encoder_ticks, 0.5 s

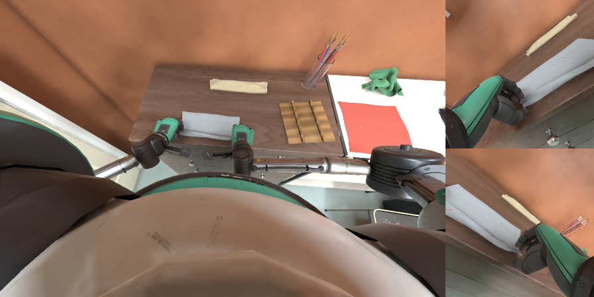R joints 46 30 -102 116 -16 -87 100, 344 -2 179, 28 1 -96, 96 4 28, 23, tips 15 28 124, 21 65 126, 4 65 125, -12 66 122, -28 68 110. L joints -29 54 -22 130 -25 -48 74, 335 231 180, 28 1 -96, -96 -4 -28, 22, tips 15 -28 124, 21 -66 125, 4 -65 125, -13 -66 122, -28 -68 109. Torso joints 356. Base. Head 9 66. Camera 71 9 720, 38 6 -92, 15 -99 0
2570,2392,888,3371,1871,1064,3185,23,15,28,124,21,65,126,4,65,125,-12,66,122,-28,68,110,1713,2662,1801,3526,1763,1507,2893,22,15,-28,124,21,-66,125,4,-65,125,-13,-66,122,-28,-68,109,356,0,0,2048,2146,2797

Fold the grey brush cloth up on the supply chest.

2593,2408,941,3414,1983,1057,3128,23,15,27,124,21,65,125,4,65,125,-13,66,122,-27,68,110,1765,2733,1817,3575,1958,1432,2825,22,15,-28,124,21,-66,126,4,-65,125,-12,-66,121,-28,-67,109,356,0,0,2048,2144,2796
